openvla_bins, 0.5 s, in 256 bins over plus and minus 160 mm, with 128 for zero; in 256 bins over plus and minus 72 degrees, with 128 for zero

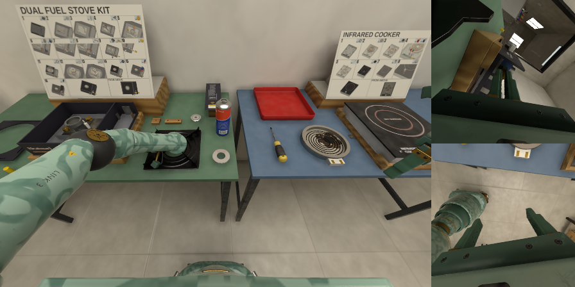R 429 48 338, 0 65 76, 94 -26 22, 92. L -367 1 606, -100 2 2, -2 -34 -94, 7. Base. Head 0 50. Camera 546, 0 -64 -76

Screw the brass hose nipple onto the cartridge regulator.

128 128 128 128 128 128 213 128 127 128 128 127 128 52 128 128 128 128 128
